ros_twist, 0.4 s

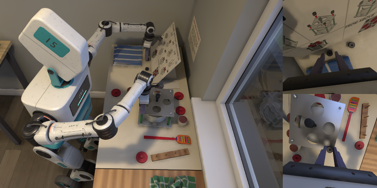R 435 116 156, 0 0 -100, 26 -97 0, 27. L 334 684 39, 0 0 -100, 0 -100 0, 44. Base. Camera 558 -571 1172, -12 61 -78, 97 25 5

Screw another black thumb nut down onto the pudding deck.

right_twist: {linear: {x: 0.000, y: 0.000, z: 0.000}, angular: {x: 0.00, y: 0.00, z: 0.00}}
right_gripper: {position: 0.001}
left_twist: {linear: {x: 0.001, y: 0.002, z: -0.040}, angular: {x: 0.00, y: 0.00, z: 0.00}}
left_gripper: {position: 0.044}
cmd_vel: {linear: {x: 0.000, y: 0.000}, angular: {z: 0.000}}
